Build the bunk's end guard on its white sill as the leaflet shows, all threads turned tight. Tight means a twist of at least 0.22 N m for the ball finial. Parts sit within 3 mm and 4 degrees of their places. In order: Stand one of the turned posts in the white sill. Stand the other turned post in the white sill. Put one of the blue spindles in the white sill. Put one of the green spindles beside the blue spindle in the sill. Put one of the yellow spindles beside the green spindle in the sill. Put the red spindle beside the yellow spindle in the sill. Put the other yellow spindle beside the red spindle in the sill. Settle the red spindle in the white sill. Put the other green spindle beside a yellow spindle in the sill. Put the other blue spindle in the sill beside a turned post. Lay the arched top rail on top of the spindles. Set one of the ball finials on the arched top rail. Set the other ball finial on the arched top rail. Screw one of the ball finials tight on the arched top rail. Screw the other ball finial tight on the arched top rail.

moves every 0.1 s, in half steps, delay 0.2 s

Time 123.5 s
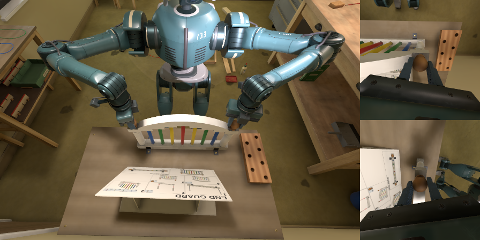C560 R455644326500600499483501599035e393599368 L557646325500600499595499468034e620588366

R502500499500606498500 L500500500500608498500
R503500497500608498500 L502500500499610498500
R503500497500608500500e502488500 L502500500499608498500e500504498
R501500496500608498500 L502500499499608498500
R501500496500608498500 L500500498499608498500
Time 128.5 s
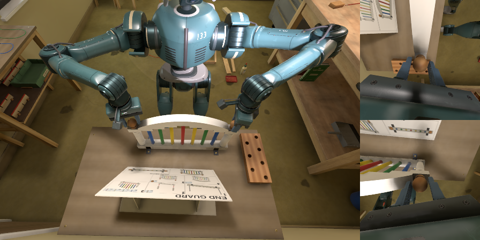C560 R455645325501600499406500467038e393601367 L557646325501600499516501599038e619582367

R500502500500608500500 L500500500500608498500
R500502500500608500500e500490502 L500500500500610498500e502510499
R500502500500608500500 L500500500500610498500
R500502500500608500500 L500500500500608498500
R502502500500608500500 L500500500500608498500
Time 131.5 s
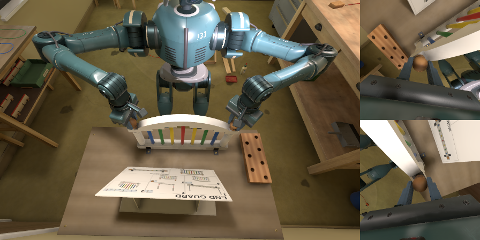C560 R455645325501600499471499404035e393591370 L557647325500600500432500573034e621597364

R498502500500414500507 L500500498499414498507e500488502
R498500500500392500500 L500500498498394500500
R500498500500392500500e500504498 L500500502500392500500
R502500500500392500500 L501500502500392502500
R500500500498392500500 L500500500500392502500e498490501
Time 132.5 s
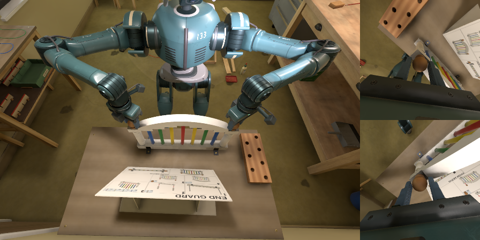C560 R455645325501600499592499462042e393595369 L557647325501600499421500439041e621594365

R500500502500392500500 L500500500500392502500
R500500500500392500500 L500500500500392500500e496486501
R500500500500392500500 L500500500500392500500
R500500500500392500500e500500500 L500500500500392502500
R500500500500392500500 L500502500500392502500
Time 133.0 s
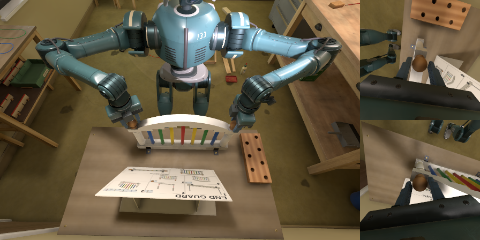C560 R455645325501600499583500555042e393597368 L558647325501600500506500400041e621591365

R500500498498392500500 L500500500500390500500
R500500500500392500500 L498498500500392500500e499484504
R498500500500394500500 L498500500498392501500
R500500500500394500500 L500500500498392501500
R500500500500392500500 L502500500500392500500
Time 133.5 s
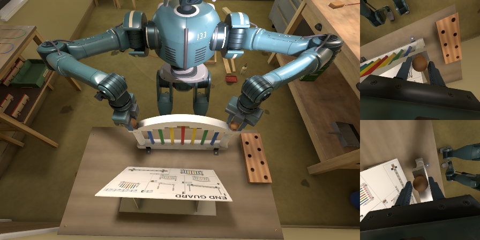C560 R455645325500600499501501600042e393598368 L557647325501600500587499450041e620589366

R500500500500392500500e500502500 L500500500502392500500e496486501
R500500500500392500500 L498500500500392502500
R500500500500392500500 L500500500500392502500
R500500500500392500500 L502500500500392502500
R500500500500392500500e500502500 L500500500500392500500e495482503
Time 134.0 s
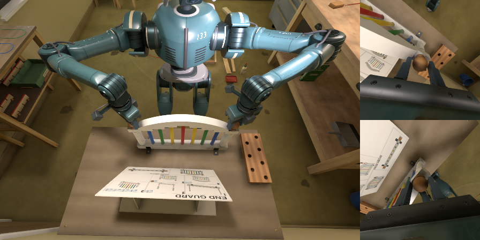C560 R455645325500600499418501557042e393600368 L557647325501600500590500544041e619586366

R500500500500392500500 L498500500500392500500
R500500500500408500460 L498500500500406500460
R500502500500480500500 L500500500500478500500
R500500500500558500500 L502500500500558500500
R500500500500598500500e499490504 L500500498500600500500e504510499
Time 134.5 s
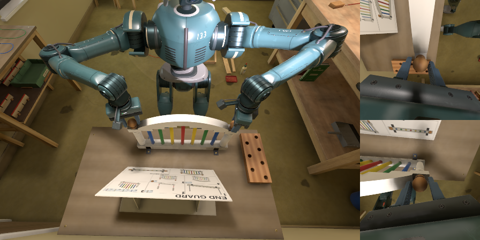C560 R455645325500600499406500467037e393602367 L557647325501600500516500599041e619582367

R500500500500608500500 L500500498500610500500
R500500500500608500500 L500500498500610498500
R500500500500608500500 L500500498500610498500
R502500500500608500500 L500500498500610498500e502508499
R502500500500608500500e502490500 L500500498500610498500
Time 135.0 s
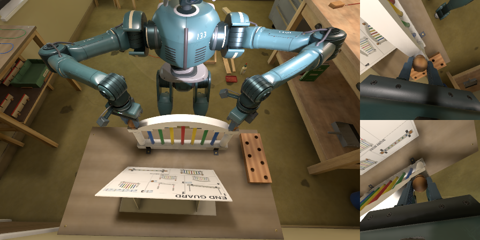C560 R455645325500600499409501541034e393600368 L557647325501600500580500561034e619585367

R502500500500608500500 L500500498500610498500
R502500499500608500500 L500500498499610498500
R502500499500608498500 L500500498499610498500
R502500499500608498500e502490500 L500500498499610496500e497504495
R502500499500608500500 L500500498499610496500
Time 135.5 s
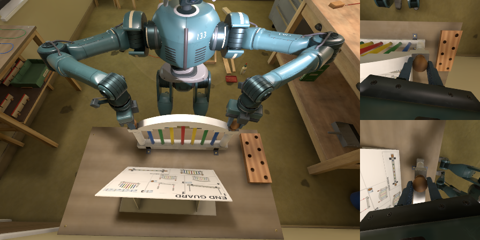C560 R455645326500600499483501599034e393599368 L557647325500600500595500468034e620589366

R502500499500608500500 L500500498499610498500
R503500497500606498500 L500500498499608498500
R503500497500608498500e502490500 L500500498499608498500e500504498
R503500497500608500500 L500500498499608498500
R501500496500608500500 L500500500498608500500
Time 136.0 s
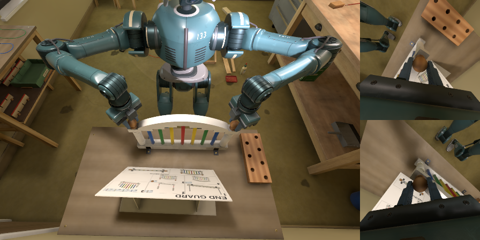C560 R455645326500600499572501570034e393597368 L558647325500600500525500403034e621591365

R501500496498608500500 L500500500498608500500
R501500496498608500500e501490502 L500500500498610500500e500506500
R501500496500608500500 L500500500500608500500
R499500496500608500500 L500500500500608500500
R499500496500608500500 L500500500500608498500
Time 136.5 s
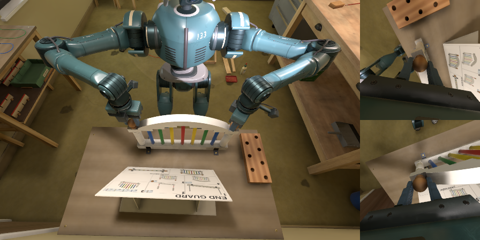C560 R455645326500600499598499480034e393595369 L557647325501600500433500426034e621593365

R499500496500608502500 L500500500500608498500e502502500
R499500496500608502500e501486502 L500500500500608498500
R499500498500608502500 L502500500500608498500
R499500498500610500500 L502500500500610498500
R499500498500602500500 L502500500499602498500
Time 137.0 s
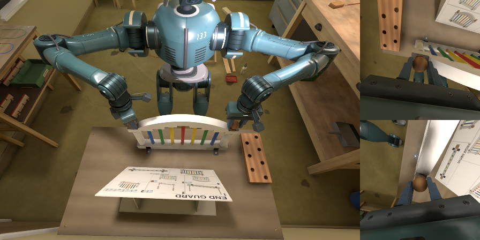C560 R455645326501600499538499408034e393593369 L557647325500600500401500514034e621595365

R499500498500564500500 L502500500499564498500
R499500498502526500500 L502500500499526498500
hold
R498500500500500500500
hold
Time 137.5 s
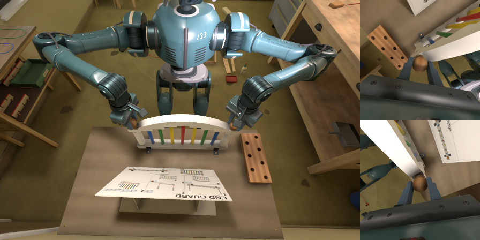C560 R455645325501600499471499404034e393592370 L557647325499600500432500574034e621597364

hold
R498500500500456500510 L502500500499456498510e500488502
R498500500500412500507 L502500500500412498507
R498500500500392500500e500504498 L500500500500392498500
R500502498500392500500 L500500498500392500500
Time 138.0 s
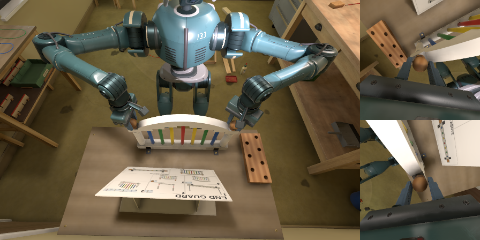C560 R455645325501600499491499400043e393592370 L557647325500600499419500559042e621597364

R500500498500394500500 L500500498498392500500
R500500500498394500500 L500500500500394502500e498490501
R500500500498392500500 L500500500500394502500
R500500500500392500500 L500500500500392502500
R500500500500394500500e500500500 L500500500500392500500
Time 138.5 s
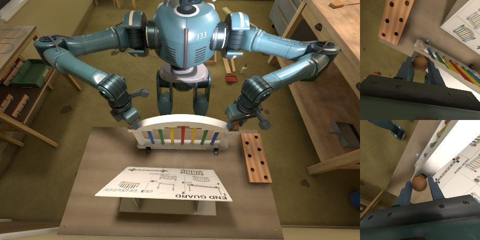C560 R455645325501600499577499436041e393594369 L557647325501600500406500466041e621595364

R500500500498394500500 L500500500500394500500e498488501
R500500502498392500500 L500500500500394502500
R500500500500392500500 L500500500500392502500
R500500500500394500500 L500500500500392502500e499486504
R500500500500394500500 L500500500500392500500
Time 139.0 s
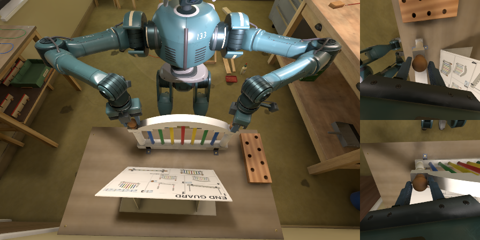C560 R455645325501600499596500528041e393596369 L557647325501600500475500403041e621592365

R500500500500392500500 L500498502500394500500
R500500500500392500500 L500500500500394500500
R500500498498394500500e500502500 L500500500498394501500
R500500500500394500500 L500500500498392501500
R500500500500392500500 L500500500500392502500e497486503
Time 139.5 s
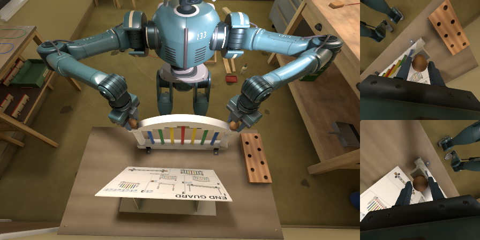C560 R455645325500600499531501595041e393598368 L558647325501600500566499425041e620590365

R500500500500392500500 L500500500500394502500
R500500500500394500500 L498500500500394500500
R500500500500394500500e500500500 L500500502500392500500
R500500500500392500500 L500500500500392502500
R500500500500392500500 L500500500500394502500e497486503
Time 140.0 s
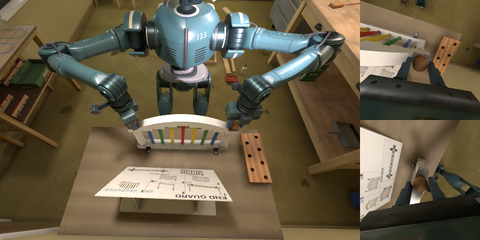C560 R455645325500600499440501580041e393600368 L557647325501600500599499512041e620587366

R500500500500392500500 L500500500500394502500
R500500500500408500460 L500500500500408500460
R500500500500482500500 L500500500500482500500
R500500500500564500500 L500500500500564500500
R500500500500606500500 L500500500500606500500e502508499
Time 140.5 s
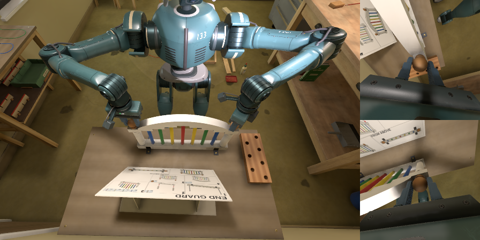C560 R455645325500600499400500505035e393601367 L557647325501600499555500583035e619584367

R500500500500616500500 L500500500500614498500
R502500500500616500500e500490502 L500500500500614498500
R502500500500614500500 L500500498500616498500
R502500499500614500500 L500500498500616498500
R502500499500616500500e502490500 L500500498501616496500e499508496
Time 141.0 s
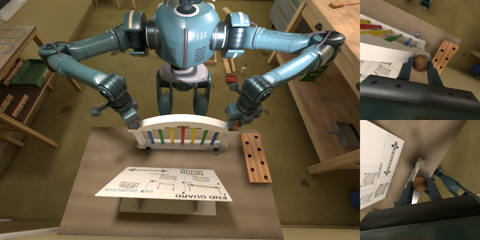C560 R455645325500600499446501584034e393600368 L557647325500600499600500504034e620587366

R502500499500616500500 L500500498499616496500
R502500499500614500500 L500500498499614498500
R502500499500614500500 L500500498499614498500e500506498
R503500497500616500500 L500500498499616498500
R503500497500616500500e502488500 L500500498499616498500
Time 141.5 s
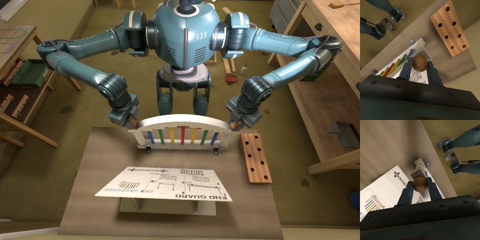C560 R455645326500600499545501589034e393598368 L557647325500600500554500416034e620590365

R503500497500616500500 L500500498498616500500
R501500496500616500500 L500500500498614500500
R501500496500616500500 L500500500500614500500e502504500
R501500496500616500500 L500500500500616500500
R501500496500614500500e501486502 L500500500500616498500
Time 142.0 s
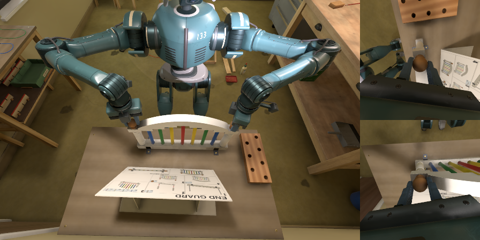C560 R455645326500600499600500505034e393596369 L557647325501600500454500411034e621593365

R501500496500614500500 L500500500500614498500
R499500496500608500500 L500500500500608498500
R500500498500572500500 L502500500500572498500
hold
R502500499498510500500 L500500500500508500500
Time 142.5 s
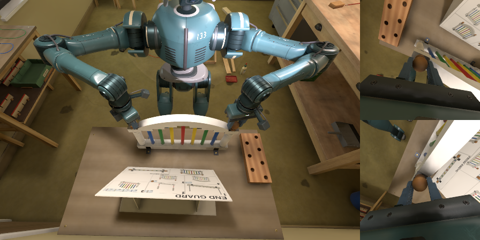C560 R455645325501600500562499421035e393594369 L557647325501600499401501488035e621595365

hold
hold
L500500500500522500500e501494502
L500500500500538500500
L502500500500530500500
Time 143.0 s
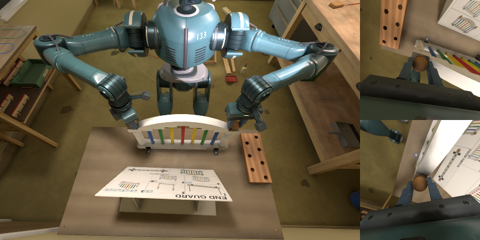C560 R455645325500600499557499418034e393594369 L557647325501600499400501495034e621596364

hold
hold
L500500500500522498500
L500500500500538498500
L500500500500532500500
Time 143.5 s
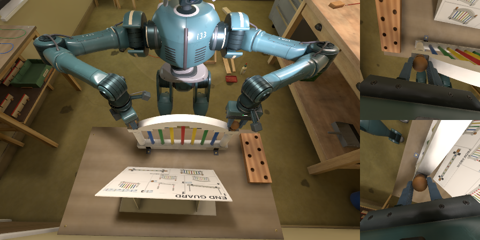C560 R455645325500600499557499418034e393594369 L557647325500600499401501512034e621595365

hold
hold
R502500499500504500514 L502500500500506500514
hold
hold
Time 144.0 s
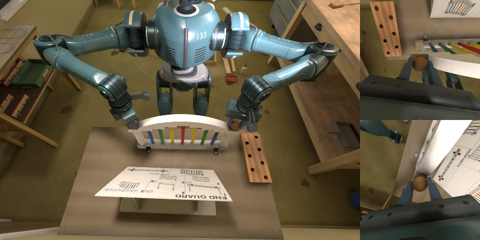C560 R455645325500600499557499418034e393594369 L557647325501600499404501527034e621596364

hold
R498498500 L496498501
R498480500 L496480501
R498458501 L498458501
R490436506 L509436504
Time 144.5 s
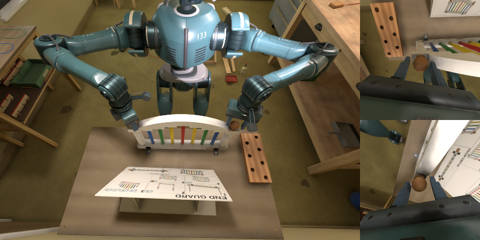C560 R455645325500600499555499417048e393594369 L558647325501600499404501529048e621596365

R481422510 L521424509
R465424518 L539424519e517474531
R451432526 L551432526e527480541
R449444527 L553444527e527488541
R456454523 L546454521
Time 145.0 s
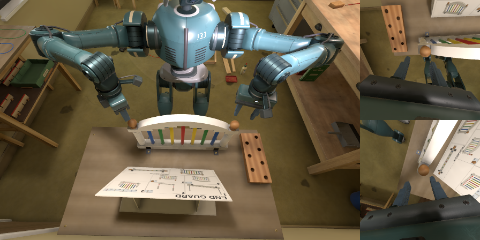C560 R449627328501600499555499416048e392589373 L563629328501600499404501529048e623590368

R467468517 L534468514
R477480511 L522480509
R488490506 L511490507
hold
R500500500500498500500
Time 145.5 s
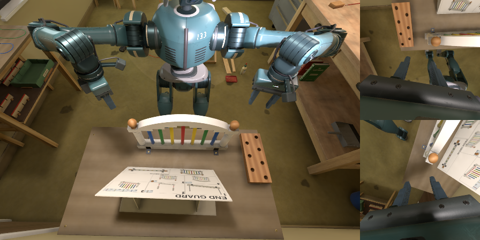C560 R440618333501600499555499416048e387588381 L572620332501600499404501529048e628589376

hold
hold
hold
hold
hold
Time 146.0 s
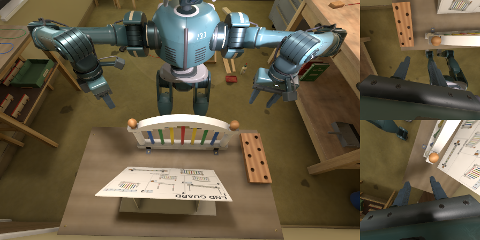C560 R440618333501600499556499417048e387588381 L573620332501600499404501529048e628589376

hold
hold
hold
hold
hold
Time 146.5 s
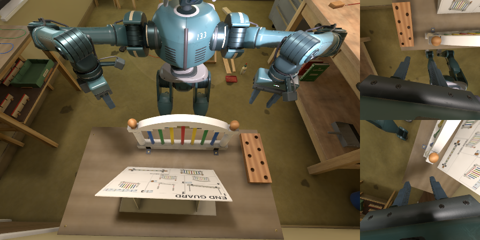C560 R440618333501600499556499417048e387588381 L573620332501600499404501529048e628589376

done
